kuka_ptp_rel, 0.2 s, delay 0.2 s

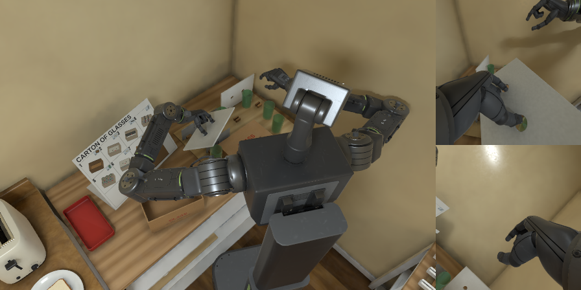R joints 61 59 -67 131 13 -38 60, 523 -85 1286, 60 35 -72, 56 46 69, 15, tips 13 20 104, 13 59 105, 5 36 62, -8 34 56, -18 33 50. L joints 28 53 -29 108 101 -69 10, 438 158 1164, -45 -54 -71, -80 59 7, 35, tips 12 -6 105, 12 -69 105, 5 -38 53, -9 -36 47, -19 -35 42. Torso joints 933. Base. Camera -378 305 2173, 58 -13 -81, -21 -98 0

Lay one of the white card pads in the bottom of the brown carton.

R: PTP_REL {A1 -8.11, A2 -0.60, A3 1.64, A4 -1.43, A5 -10.48, A6 -2.83, A7 6.55}
R: GRIP(15.1)
L: PTP_REL {A1 -8.34, A2 5.11, A3 3.54, A4 1.00, A5 2.26, A6 1.73, A7 -13.23}
L: GRIP(19.6)
